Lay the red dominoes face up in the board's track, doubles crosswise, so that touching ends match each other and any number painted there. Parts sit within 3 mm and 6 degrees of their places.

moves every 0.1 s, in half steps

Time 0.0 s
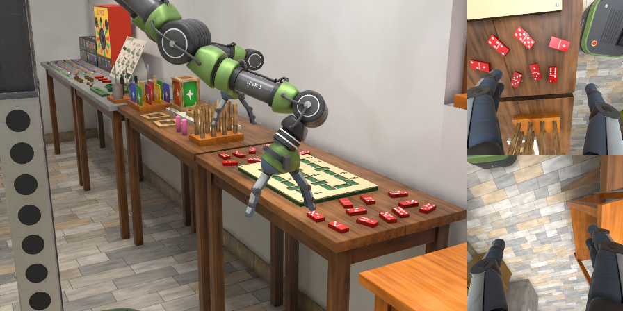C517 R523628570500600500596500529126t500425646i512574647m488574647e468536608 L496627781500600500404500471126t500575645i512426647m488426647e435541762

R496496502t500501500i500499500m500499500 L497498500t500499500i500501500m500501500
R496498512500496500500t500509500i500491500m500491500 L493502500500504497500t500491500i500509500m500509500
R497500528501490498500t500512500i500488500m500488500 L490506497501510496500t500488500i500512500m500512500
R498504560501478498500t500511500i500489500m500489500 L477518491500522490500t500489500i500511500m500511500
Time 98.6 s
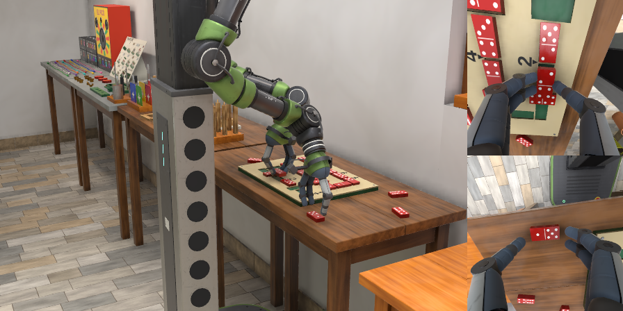C517 R553653636500600500459500591062t500460645i512539647m488539647e480549622 L532651712500600500411500454023t500520645i512480646m488480646e474563750

hold
hold
R499514502 L500508500
R499526502502500501500 L500516500500502500500
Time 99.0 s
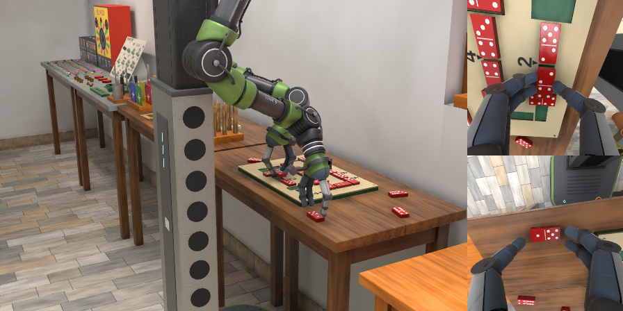C517 R552654636500600499459501591062t500460645i512539647m488539647e481550622 L532652712500600500411500454023t500520645i512480646m488480646e474563750

R500532500 L500520500
R500530500 L500518500
R500520500
hold
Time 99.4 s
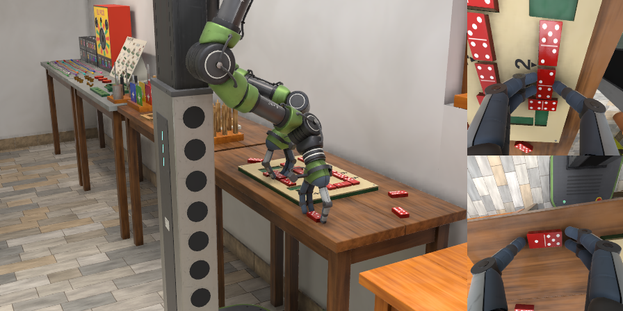C517 R553659636500600500459500591062t500460645i512539647m488539647e483551624 L532655712500600500411500455023t500520645i512481646m488480646e476563750

hold
hold
Rt500504500i500496500m500496500 Lt500494498i500505499m500505499
Rt500505500i500495500m500495500 L500498500t500498500i500502500m500502500
Rt500505500 Lt500501500i500499500m500499500
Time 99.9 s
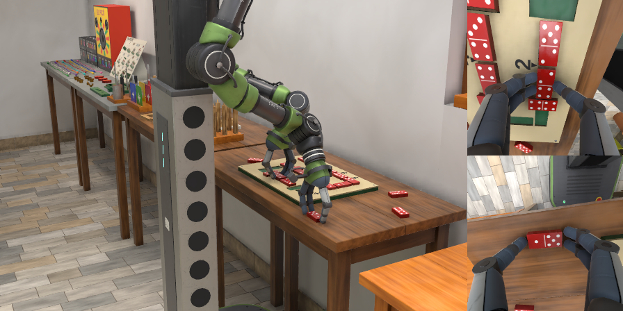C517 R553659636500600500459500591056t500463646i512536647m488537647e483551624 L532655712500600500411500455024t500521645i512480647m488480647e476563750

Rt500505500i500495500m500495500 L500496500t500502500i500498500m500498500
Rt500505500i500495500m500495500 L499486502t500503500i500497500m500497500
R498498499t500505500i500495500m500495500 L498472506498502499500t500504500i500496500m500496500
R498486499t500501500i500499500m500499500 L488458533498514496500t500512500i500488500m500488500
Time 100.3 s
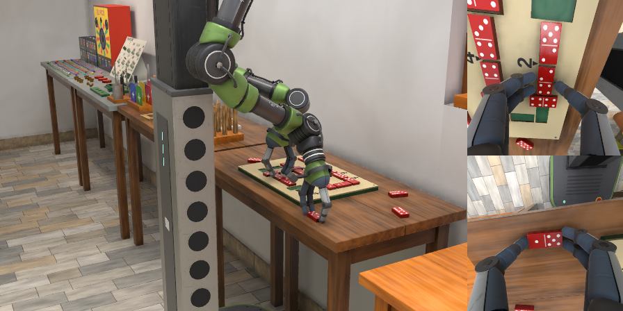C517 R553659636500600500459500591051t500466646i512534647m488534647e483551624 L532653712500600500411500455029t500524645i512477647m488477647e475563750

R499470504t500504499i500497499m500497499 L479454566497526493500t500516500i500485500m500485500
R496450522t500508498i500494499m500495499 L469462598498540486500t500513500i500487500m500487500
R494440543t500510498i500492499m500493499 L463474616498548482500
R495444565501498498500i500493499m500493499 L459486626503552485500
